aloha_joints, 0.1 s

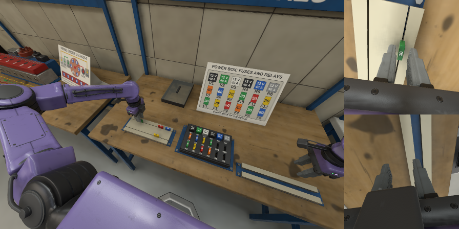R joints 159 56 5 112 -45 -73 132, 443 -387 115, 0 0 -100, -100 -4 0, 38. L joints 130 71 34 111 -61 -82 -31, 450 370 55, 0 0 -100, 100 4 0, 22. Torso joints 733. Base. Head 22 51. Camera 120 29 623, 58 24 -78, 38 -92 0
[2.270, 1.236, 0.586, 1.933, -1.065, -1.429, -0.548, 0.23, 2.771, 0.985, 0.089, 1.961, -0.790, -1.280, 2.307, 0.40, 0.733, 0.000, 0.000, 0.000, 0.392, 0.888]

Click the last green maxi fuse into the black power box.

[2.237, 1.223, 0.581, 1.924, -1.091, -1.385, -0.560, 0.23, 2.771, 0.985, 0.089, 1.961, -0.790, -1.280, 2.307, 0.40, 0.733, 0.000, 0.000, 0.000, 0.391, 0.888]
